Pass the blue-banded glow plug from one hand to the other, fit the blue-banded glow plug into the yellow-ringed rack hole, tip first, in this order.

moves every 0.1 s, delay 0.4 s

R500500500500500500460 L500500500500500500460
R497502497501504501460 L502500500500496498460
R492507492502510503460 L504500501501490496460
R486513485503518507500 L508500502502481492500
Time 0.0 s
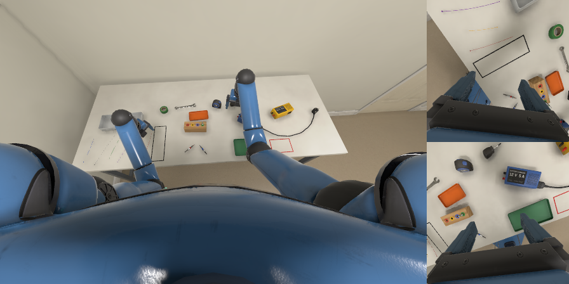C565 R531661380498599512598504482094e544629299 L402676342495599516556489582094e437645265

R480519480504525510460 L512501503502474488460
R476523476504529511472 L514502504502470486460
R473525474504530512500 L515501504501468486471
R474526475503531514500 L515501504499468485500
R474526476502530515500 L516502505499469485500
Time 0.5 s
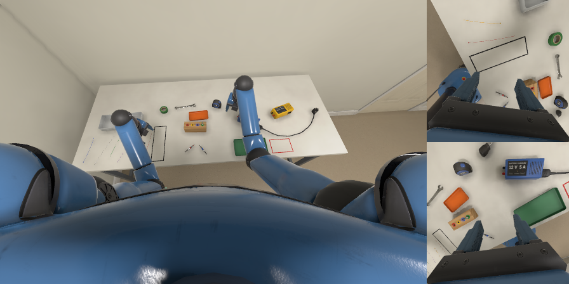C565 R526665376494599516592512463059e544632294 L405676343501598518536483592070e437645264

R474527477501530515500 L515502505498469485500
R474527477501530516500 L515502504496469484500
R474527477500529517500 L515501504495469483500
R474528478499528518500 L516501505495469483500
R474530479499528519500 L516502504493470484500
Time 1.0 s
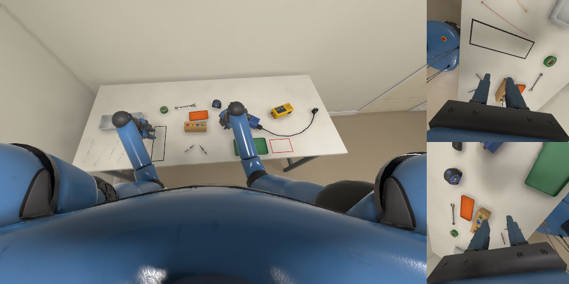C565 R512679362482594528552534421038e545642273 L413677346516596523473482595034e437645264

R475530480498528519500 L515502504492470483500
R475531481497527520500 L515502505492470483500
R475532483497526521500 L515502505491471483500
R476534486496525521500 L515502505489472482500
R478535490495525522500 L515501505488472482500
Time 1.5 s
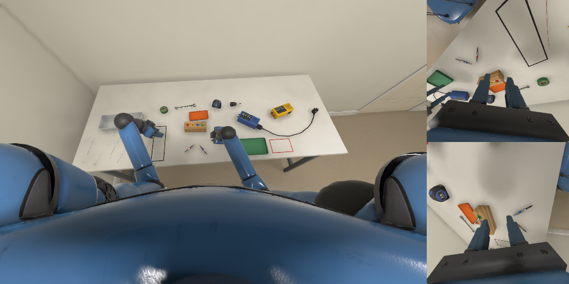C565 R498695350471587540491539409038e549646256 L422678348531592526423508564034e438645264

R481533494495523522500 L514501504488473482500
R485530498495521520500 L513501504487474482500
R489523501496515515500 L510501503488478485500
R494515503498508508500 L507501502491483489500
R498508502499503503500 L504501501495490493500
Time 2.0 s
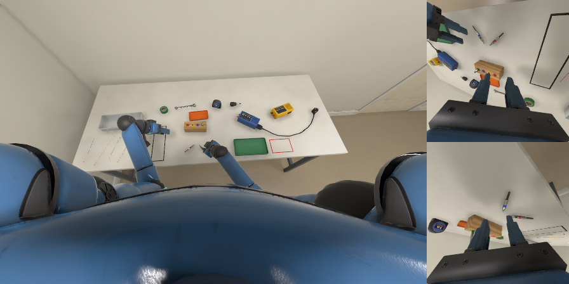C565 R485714343461577551437517425038e551646249 L430679351545584529411544511034e438645263

R499503501 L502500500498496497500
hold
hold
R500501500
R500505499
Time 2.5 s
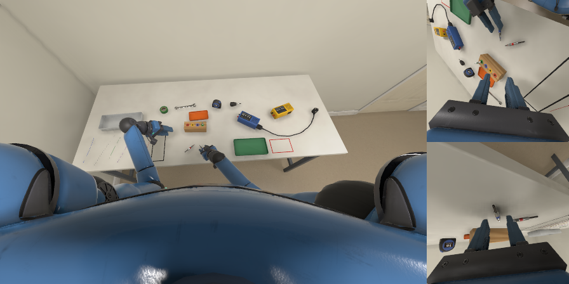C565 R481723343457572555422500438038e548646252 L434680352553579532425561475034e438645263

R500509499500500500469
R500508500
R501504500
hold
hold
hold
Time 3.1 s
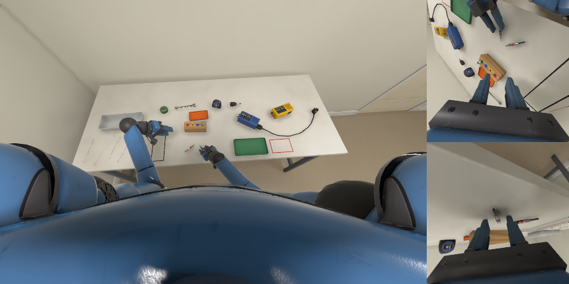C565 R480725343457572555422501438038e548646254 L434680352553579532425561475034e438645263

hold
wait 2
R500493501 L505500502498497498500
R500486502 L511500504496494495500
R500477505500496500500 L518500507494492493500
R500471509501491500500 L524500509493489492500
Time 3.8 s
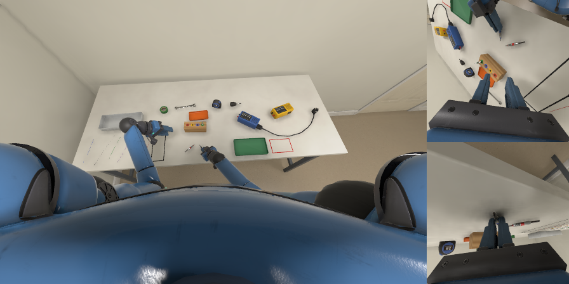C565 R481726343457572555422501438009e547646254 L434680352553579532425561475034e438645263

R501468513503486499500 L527501510492488491500
R501468515504482499500 L527502509491488490500
R500467517505480500500 L527502509491488490500
R500467518506480500500 L527503509491488490500
R501469518506480500500 L527505508491488490500
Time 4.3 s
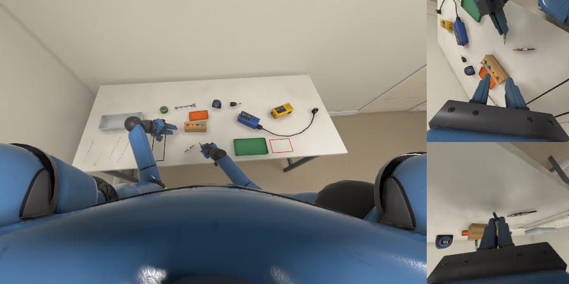C565 R481717345454571552426501433009e549646252 L442680355557576532435565461034e439645263

R501469518506480500500 L527505508491488490500
R501471517507480501500 L526506506491489490500
R501474516507481502500 L523507505491490491500
R501481512506485502500 L517506503492492493500
R500488508505490501500 L510504502495494495500
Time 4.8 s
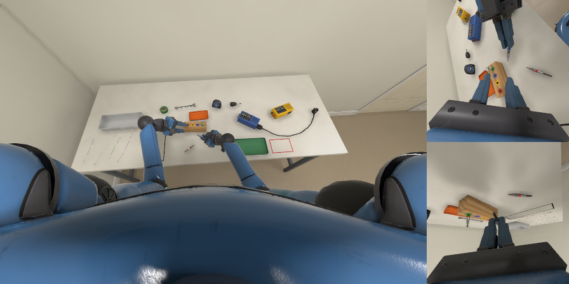C565 R481699354437567539454509411009e548645259 L457682360563570533459566437034e441645264

R500494503502495500500 L504502501498497497500
L501500499499499499500
R500500500500500500500
hold
R500500500 L502500500
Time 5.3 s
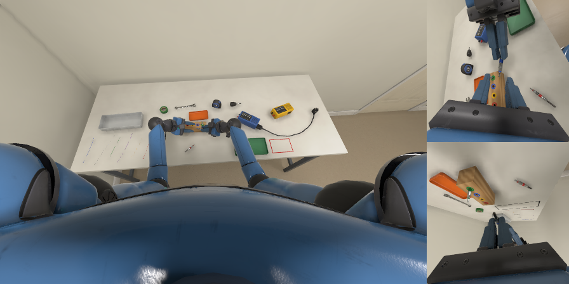C565 R481688361426562525483519403009e546643270 L467685363567566534481560422034e442645264

L506502501
L511505502
L515507502
L517508502
L514506502
